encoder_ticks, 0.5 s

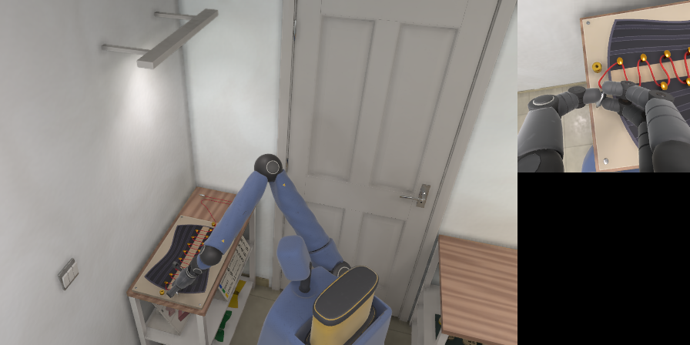R joints 141 -3 -106 121 -54 1 -70, 568 274 64, 50 24 -84, 32 -95 -8, 0, tips 0 -15 160, 15 7 158, -15 8 162. Torso joints 333. Base. Camera -626 909 1678, 58 -56 -59, -69 -72 1
3653,2015,841,3422,1435,2064,1254,0,0,-15,160,15,7,158,-15,8,162,333,0,0,2048

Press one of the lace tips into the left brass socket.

3665,1992,803,3482,1462,1803,1182,0,0,0,150,15,0,154,-15,-8,153,333,0,0,2048
